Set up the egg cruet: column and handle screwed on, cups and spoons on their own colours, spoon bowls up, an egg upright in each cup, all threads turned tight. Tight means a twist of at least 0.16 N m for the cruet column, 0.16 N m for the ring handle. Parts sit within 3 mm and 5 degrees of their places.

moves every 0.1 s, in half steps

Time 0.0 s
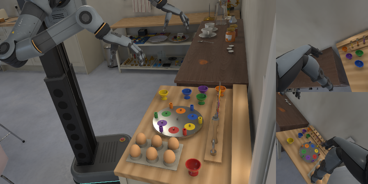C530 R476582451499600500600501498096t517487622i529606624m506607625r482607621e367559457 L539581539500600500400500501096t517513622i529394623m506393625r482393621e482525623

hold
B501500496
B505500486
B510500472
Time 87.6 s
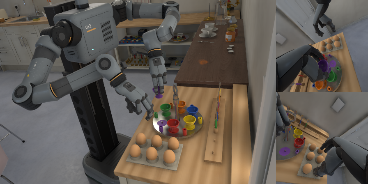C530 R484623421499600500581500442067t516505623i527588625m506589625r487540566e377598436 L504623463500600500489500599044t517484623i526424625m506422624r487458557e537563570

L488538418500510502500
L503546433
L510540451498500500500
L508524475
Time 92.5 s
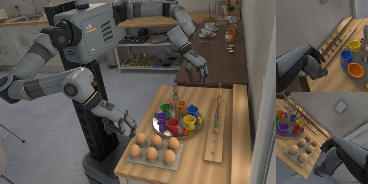C530 R467623396499600500596501473067t516505623i527588625m506589625r487540566e363587437 L554626479499600500420499560026t517474624i525432625m506432624r487460567e538562583

L596486463500462498500
L591488459499464498500
L577496464499468498500
L558502474499476498500
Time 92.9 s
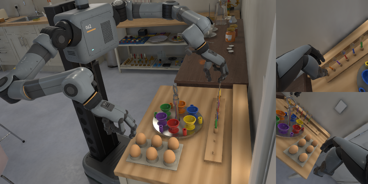C530 R467623396499600500596501473067t516505623i527588625m506589625r487540566e363587437 L572625471499600500407499538026t517474624i525432625m506432624r487460567e537562570

L533504486
hold
L500500500500500500500
hold
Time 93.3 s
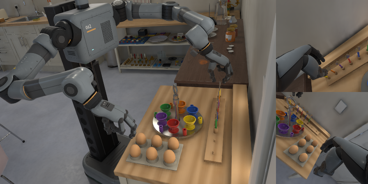C530 R467623396499600500596501473067t516505623i527588624m506589625r487540566e363587437 L575625470499600500406499535026t517474624i525432625m506432624r487460567e536563566

hold
L499514498500500498500
L497528497t500496500i500502500m500503500
L497538497t500494500i500505500m500505500
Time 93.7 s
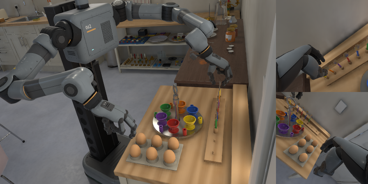C530 R467623396499600500596501473067t516505623i527588625m506589625r487540566e363587437 L574628470500600500406500535025t517474624i525432625m506432624r487460567e536564565

L500540500
L500536500t500495500i500505500m500505500
L500528500t500495500i500505500m500505500
L500516500t500495500i500505500m500505500
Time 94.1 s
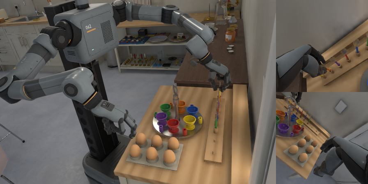C530 R467623396499600500596501473067t516505623i527588624m506589625r487540566e363587437 L575636469500600500406500535011t517466624i525439625m506440625r487460567e535567564

Lt500495500i500505500m500505500
Lt500495500i500505500m500505500
Lt500495500i500505500m500505500
Lt500495500i499505500m500505500
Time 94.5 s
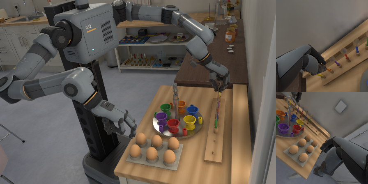C530 R467623396499600500596501473067t516505623i527588624m506589625r487540566e363587437 L574636469500600500406500535001t517462624i524445625m506445625r487460567e535567564

Lt500497499i500501499m500501499
Lt501492497i500503498m500503498r500500498
Lt501487494i500505497m500504496r500500497
Lm500505497
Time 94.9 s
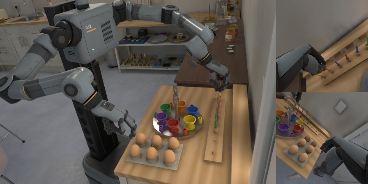C530 R467623396499600500596501473067t516505623i527588624m506589625r487540566e363587437 L574636469500600500406500535000t517460623i524445624m506445624r487460565e535567564

Lt501488496i499507498m500506497r500500497
L500496500r500500497
L500474502r500500497
L498450501r500500497
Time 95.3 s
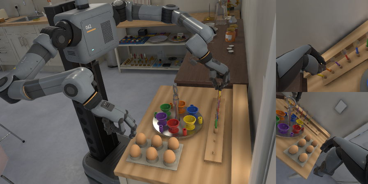C530 R467623396499600500596501473067t516505623i527588625m506589625r487540566e363587437 L574633469500600500406500535000t517460623i524446625m506445624r487460561e535566564

L484432504499500498500
L463428507r500500497
L435440510
L410462514e504488517
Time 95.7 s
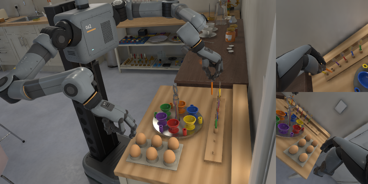C530 R467623396499600500596501473067t516505623i527588625m506589625r487540566e363587437 L564619471501600499406502535000t517460623i524446625m506445624r487460558e537560568

L397478515500500498500r500499499
L395484517
L393488516500500498500
L393492516r500499499
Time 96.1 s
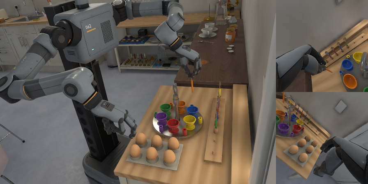C530 R467623396499600500596501473067t516505623i527588625m506589625r487540566e363587437 L542616474503600498406504535000t517460623i524446625m506445624r487459558e537558571

L393500514500500498500
L398506513
L418518512
L444526509500500500500
